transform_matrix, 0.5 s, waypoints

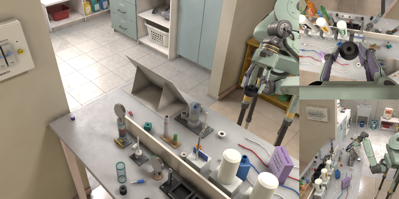R 690 -8 1296, 63 -2 -78, -2 -100 0, 54. Base. Camera 1626 188 1944, -61 -47 -64, -60 80 -1
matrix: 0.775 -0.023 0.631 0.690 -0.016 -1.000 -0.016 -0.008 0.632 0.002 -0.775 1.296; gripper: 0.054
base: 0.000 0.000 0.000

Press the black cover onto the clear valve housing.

matrix: 0.733 -0.339 0.590 0.651 -0.263 -0.941 -0.215 -0.175 0.628 0.002 -0.778 1.197; gripper: 0.042
